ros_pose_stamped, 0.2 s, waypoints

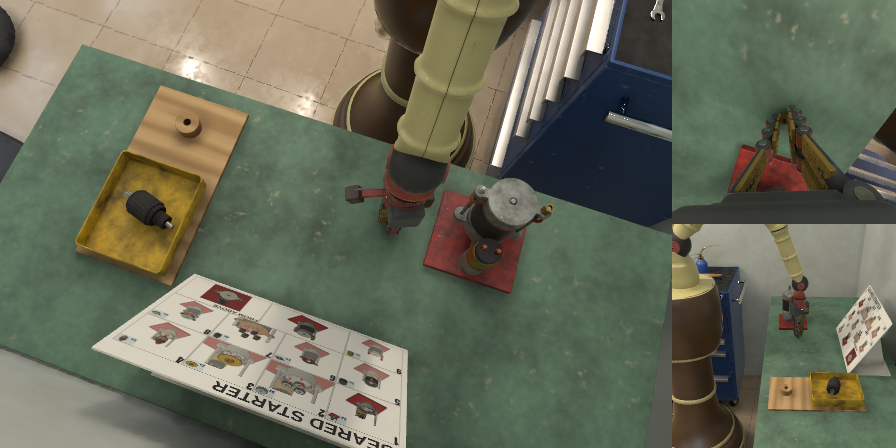R 596 -19 869, 1 0 -100, -95 -31 -1, 11. Base. Camera 871 -75 1741, -27 -5 -96, -23 97 1
pose: {position: {x: 0.5958, y: -0.0192, z: 0.8690}, orientation: {x: -0.810, y: 0.587, z: -0.003, w: 0.002}}
gripper: {position: 0.0108}
base: {forward: 0.0000, left: 0.0000, turn_left: 0.000}

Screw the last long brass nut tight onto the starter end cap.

pose: {position: {x: 0.5965, y: -0.0194, z: 0.9122}, orientation: {x: -0.810, y: 0.587, z: -0.003, w: 0.001}}
gripper: {position: 0.0000}
base: {forward: 0.0002, left: 0.0000, turn_left: 0.000}
